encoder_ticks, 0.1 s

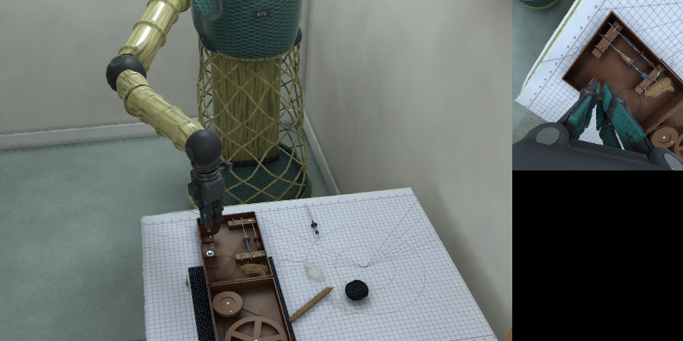R joints 71 30 116 61 71 97 -87, 953 -265 99, -4 4 -100, 91 41 -2, 8. Torso joints 638. Camera 2180 -366 1211, -78 14 -62, 17 99 1
2861,2391,3368,2744,2858,3153,1054,8,638

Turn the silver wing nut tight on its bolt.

2872,2375,3356,2700,2871,3146,931,9,638
